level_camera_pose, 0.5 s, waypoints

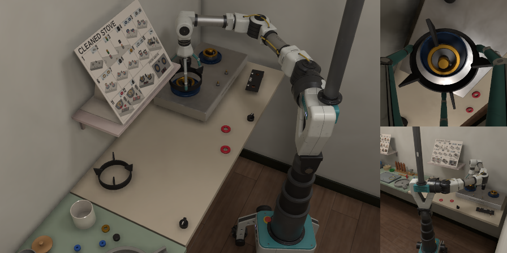R -29 1295 1661, 1 100 0, 89 -1 -45, 163, tips 0 -86 200, 76 46 200, -76 45 200. Base. Camera 1434, 0 70 71, 100 0 0
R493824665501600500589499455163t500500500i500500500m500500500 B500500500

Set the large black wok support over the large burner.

R493829666500600500589500455148t500536504i447470503m553472503
